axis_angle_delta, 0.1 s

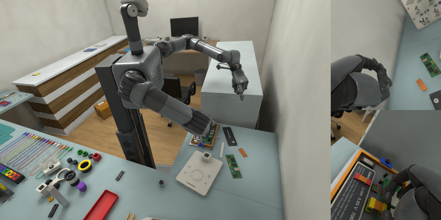R 396 108 28, 0 0 -100, 39 92 0, 2, tips 17 33 108, 25 59 109, 6 45 63, -13 42 57. L 564 150 315, 8 -4 -100, -39 92 -7, 0, tips 35 -77 94, 30 -110 121, 6 -40 64, -13 -37 59. Base. Camera 386 -788 877, -24 78 -58, 97 20 -12

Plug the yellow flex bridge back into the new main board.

right position: 0.1 0.0 -0.1; rotation: -0.96 0.26 -0.01 0.7; gripper: 0.0; thumb: 0.3 1.3 -0.6; index: -0.1 -1.1 -0.7; middle: 0.0 0.0 0.0; ring: 0.0 0.0 0.0
left position: 0.0 0.0 0.0; thumb: 0.0 0.0 0.0; index: 0.0 0.0 0.0; middle: 0.0 0.0 0.0; ring: 0.0 0.0 0.0
base: 0.0 0.0 0.0
